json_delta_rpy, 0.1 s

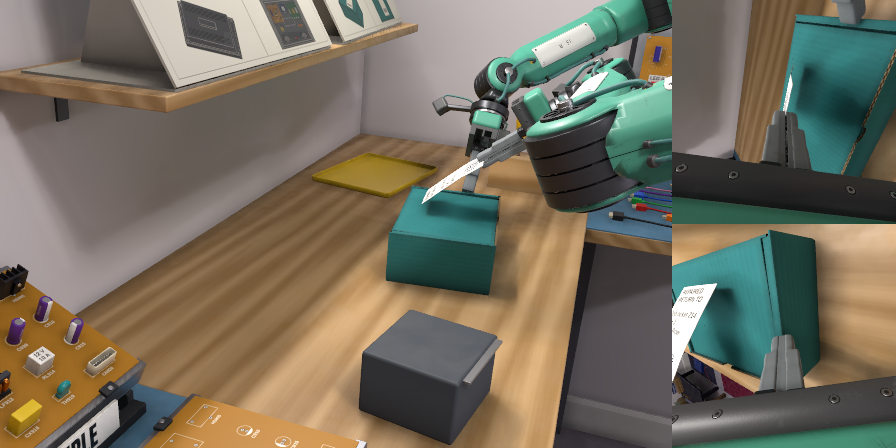R 531 -309 90, 14 58 -80, 4 -81 -58, 0. L 509 -197 173, 81 -4 -59, -59 2 -81, 0. Base. Camera 525 917 468, 18 -92 -36, -98 -21 5

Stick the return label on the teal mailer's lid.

{"left": {"position": {"x": -0.9, "y": 0.6, "z": -11.5}}}
